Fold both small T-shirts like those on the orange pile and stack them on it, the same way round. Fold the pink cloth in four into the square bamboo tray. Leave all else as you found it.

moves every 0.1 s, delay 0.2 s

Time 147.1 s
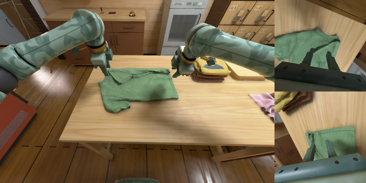C550 R547583350500591541499541409034e608541289 L462582350500598520500480598042e406544297 E500550

R501505480488500500500 L510504458493500500500
R501506479488500500500 L510505459493500500500
R501507479489499500500 L510507460493500500500
R501509479489498499500 L510509461494500500500
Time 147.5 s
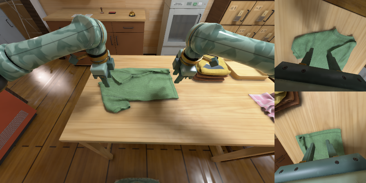C550 R547585342500597526499526403037e608539289 L466584333500599511501489599045e402541296 E500550

R500515479488497500500 L510516463494500500500
R500519479487497500500 L510522466495500500500
R500519482489497500500 L508522472496500500500
R500514487493498500500 L506517480
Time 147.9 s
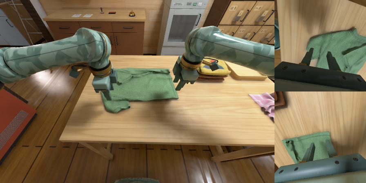C550 R547590334499600509502509400037e608539289 L470589318500600503501497600045e401541295 E500550

R500508493496499500500 L503509489
L501503495499500499500
hold
R499499499
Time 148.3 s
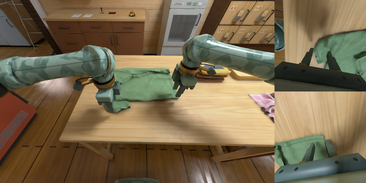C550 R548595329500600500504500400037e608541289 L472595311500600501501499600045e402545295 E500550

hold
R500502499 L500502500
R500506500 L500506500
R500510500 L500510499
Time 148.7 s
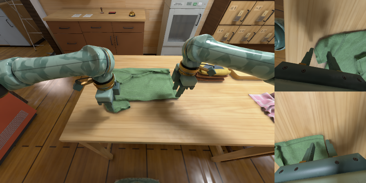C550 R547595329500600500504500400037e608541289 L472595310500600500501500600045e402545295 E500550

R500513499 L500513499
R500514498 L500515498
R500513499 L500514499
R500511499 L500512499
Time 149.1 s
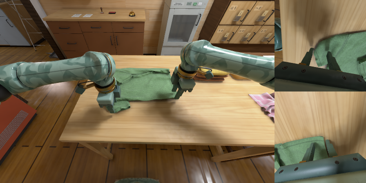C550 R547600329500600500504500400037e608544289 L472600310500600500501500600045e402548295 E500550

R500508500 L500508499e501509499
L500504499e501507499
hold
hold
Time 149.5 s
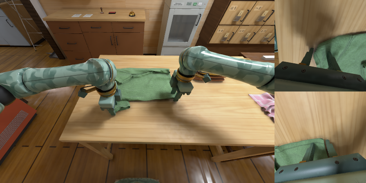C550 R547604329500600500504500400037e608546288 L472604310500600500501500600045e402551294 E500550

R500502499
hold
R500502500500500500496 L500502500499500501495
hold
R500502501499500500495 L500502501499500500491
R500502501
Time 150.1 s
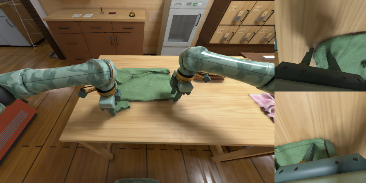C550 R547604329500600501504501400033e608546288 L472604310500600501501499600044e402552294 E500550

R500502501499500500493 L499502501499500500490
R500502502 L500502502499500500490
R500502502500500500496 L500502502500500500497
L499502502500500500500
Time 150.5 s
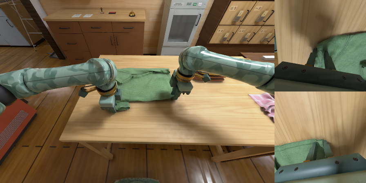C550 R547604330500600500504500400021e608546289 L472604311500600500501500600025e402552294 E500550

R500502501500500500496 L499502501499500500493
R500502502 L500502502
R500502502499500500496 L500502502500500500495
R500502502
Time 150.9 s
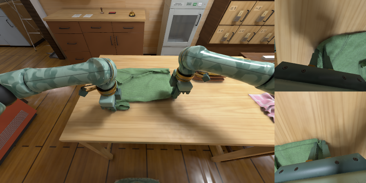C550 R547604331500600501505501400013e607547289 L472604312500600500501500600015e402552294 E500550

R501502502500500500497 L499502501500500500497
R501502502 L499502502
R501502502 L500502502
R500502502 L500502502
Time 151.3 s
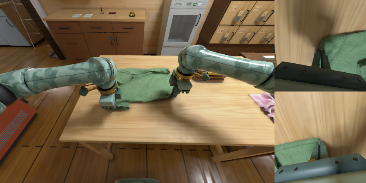C550 R547604332500600500505500400004e607547289 L472604312500600501501499600006e402552294 E500550

R500502502 L500502502
hold
hold
hold
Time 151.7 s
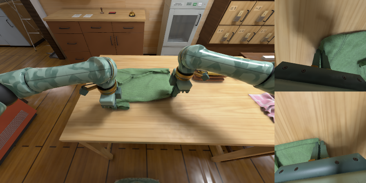C550 R547604332500600500505500400004e606547290 L472604313500600500501500600005e402552295 E500550

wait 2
R501499501499500500500 L499495502
R501497502 L499488504
R500494502 L500481507499500500500
R500491502499500500500 L501478507
R500491503 L501478510
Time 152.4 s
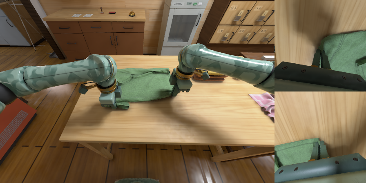C550 R548603332500600500505500400004e606546289 L472602314500600500501500600005e402550295 E500550

R500492504499500500500 L500479512
R500492504498500500500 L500480514499500500500
R500492504498500500500 L500481516
R500494505498500500500 L500483518499500500500
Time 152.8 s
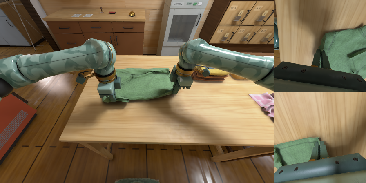C550 R547600334500600498505498400004e605544290 L472593318500600499501501600005e404544296 E500550

R500494506498500500500 L500485520
R500495507498500500500 L500486521
R500495507497500500500 L500488522499500500500
R500496507497500500500 L500490523
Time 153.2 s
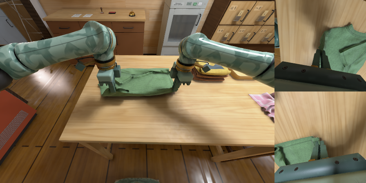C550 R547597336500600495505495400004e603542292 L472586326500600498501502600005e406539298 E500550

R500497507497500500500 L500493523499500500500
R500498507498500500500 L500495524
R500498507498500500500 L500497524499500500500
R500499507498500500500 L501500524e518505506
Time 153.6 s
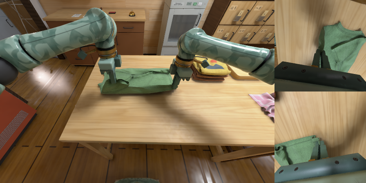C550 R547596339500600491505491401004e600541294 L472582335500600496501504600005e411537300 E500550

R500500507497500500500 L501502524499500500500
R500501507497500500500 L500505524
R500502507498500500500 L500507523500500500500
R500503506498500500500 L500509521500500500500
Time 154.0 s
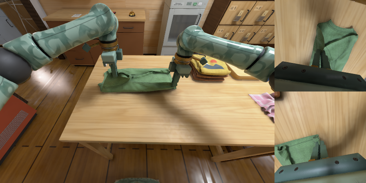C550 R547595342500599487505487401004e597541296 L473582346500600494501506600005e418538302 E500550

R500504506498500500500 L500511520
R500504506498500500500 L500514519500500500500
R500505505498500500500 L500516518499500500500
R500505504 L501517515
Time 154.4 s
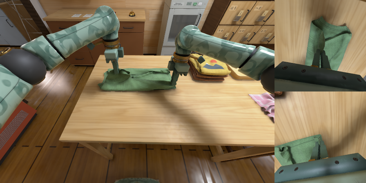C550 R548597345500599483505483401004e593542298 L472585355500600493501507600005e426540304 E500550

R500506504499500500500 L501518513
R500506503499500500500 L500519511
R500507503 L500519510
R500506502499500500500 L500517507500500501500
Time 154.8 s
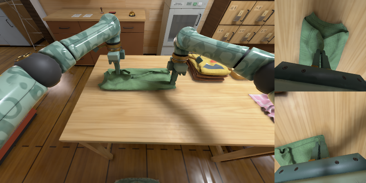C550 R547599347499598481505481402004e590543299 L473592362500600491501509600005e435543305 E500550

R500504501 L500513504
R500502500 L500507501
L500502500
hold
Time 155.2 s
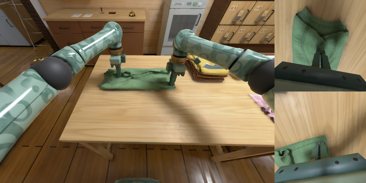C550 R547602348499598479505479402004e588545299 L472599365500600491501509600005e441546305 E500550

hold
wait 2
R500500500
R500501504 L500500502501500500500
R500501508500500500512 L500500505503500499511
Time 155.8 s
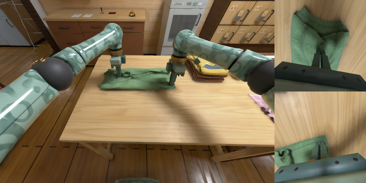C550 R547602349499598479505479402004e588545300 L473600365499600491501509600005e441546305 E500550

R500500509 L500500507504500499500
R500499508500500500518 L500499507504500500516
R500497508 L501497508504500500500
R501497509 L501496509504500500500
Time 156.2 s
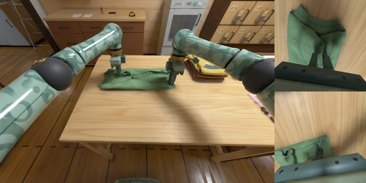C550 R547602352499598479505479402029e586545300 L472600367500600495501505600030e441546304 E500550

R500494511 L500494510504500500500
R500492511501500500503 L500492510504500500503
R499488509 L500488509504500500500
R500485507 L500485507503500500500
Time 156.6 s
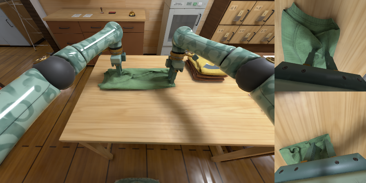C550 R548600356499598479505479402035e581545302 L473599371500600501501499600035e443545304 E500550

R500478502500500499500 L500478502504500500500
R500471496 L500471497504500500500
R500465489 L499465489504500500500
R500466484 L500466484503500500500
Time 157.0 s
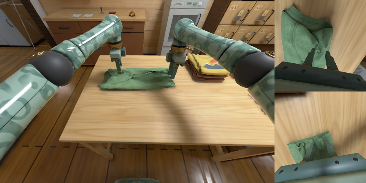C550 R548593358500598479505479402035e577541303 L473591373500600506501494600035e443542305 E500550

R501478487 L499477488502500500500
hold
L500500499
hold
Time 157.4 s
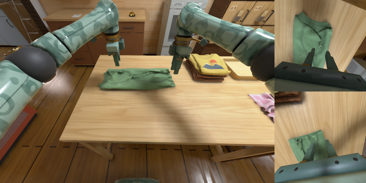C550 R548582354500598480504480402035e583534302 L473580369500599510501490599035e433539305 E500550

hold
B501500500
B503499499
B505498498
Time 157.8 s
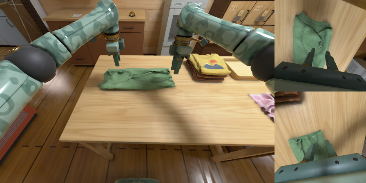C550 R548582354500598479504479402035e583534302 L473581369500600510501490600035e433539305 E500550

B507498497
B509498497
B511497496
B513496496
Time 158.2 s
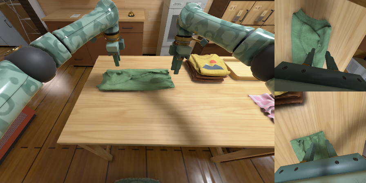C550 R548583354500598479505479402035e583534301 L473581369500600510501490600035e432539304 E500550

B515496495
B516496495
B516496494
B517495494
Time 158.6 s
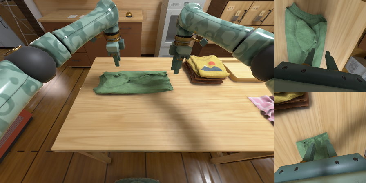C550 R548583354500598479505479402035e583534301 L473581369500600510501490600035e432539304 E500550

R500499499 B517495494
B518495494
B517495494
B517495494
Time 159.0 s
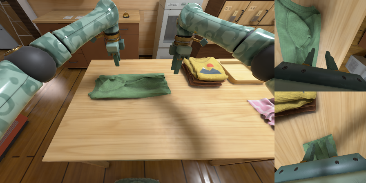C550 R548583353500598479504479402035e583534301 L473581369500600510501490600035e432539304 E500550

B516496494
B515496494
B514496495
B513496496
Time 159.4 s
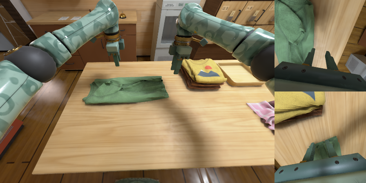C550 R548583353500598479505479402035e583534301 L473581369500600510501490600035e432539304 E500550

B511497496
B509498497
B507499498
B505499499
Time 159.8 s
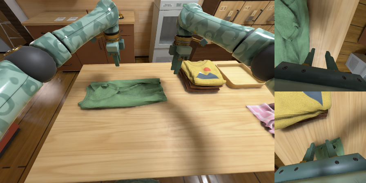C550 R548583353500598479505479402035e583534301 L473581369500600509501491600035e432538304 E500550

hold
hold
hold
hold
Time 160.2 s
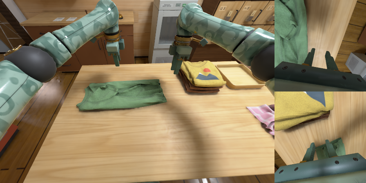C550 R548583353500598479505479402035e583534301 L473581369500600509501491600035e433539305 E500550

hold
R498499496501503500500 L502499499500503500500
R496499491502507500503 L504499498500506501503
R494499485504511500500 L507499498501510502500
R492499482505514500500 L509500497501514502500
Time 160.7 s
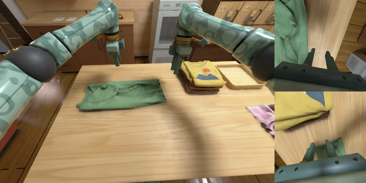C550 R547583353500598480503480402035e584534301 L473581369500600509502491600035e433539305 E500550

R491499480505516501500 L511500496501515502500
R491500481505516501500 L512500496501515502500
R492500482505516501500 L513499496501515502500
R492500483505516501503 L515499496501515502503
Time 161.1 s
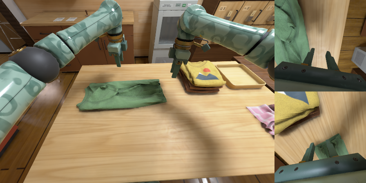C550 R544583347497599487485487402038e593533298 L476581368499599510520490597038e435539305 E500550

R492500484505516501500 L515500496501515502500
R492500484505516500500 L516500496501515502500
R493500485505516500500 L517500495501515501500
R493501486505516501500 L518500494501514501500
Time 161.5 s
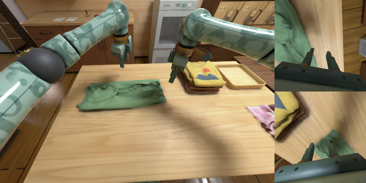C550 R541583340494600497463494407041e599533294 L482581367499599512541490591041e438540305 E500550

R494501487505516501500 L519501494501514502500
R494501488505516500503 L520501495501515502503
R495501489505516500500 L520501494500515502500
R495502490505515500500 L520501494500515502500
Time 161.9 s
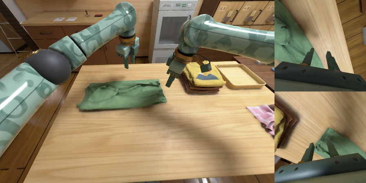C550 R538584334493600506442501418041e603531292 L490581365499599513559490580041e443541305 E500550

R495501490505515501500 L521501494501515502500
R495501491505516501500 L521501494501515502500
R495502492505516501500 L522501493501515502500
R496502493504516501503 L523502493501515502503
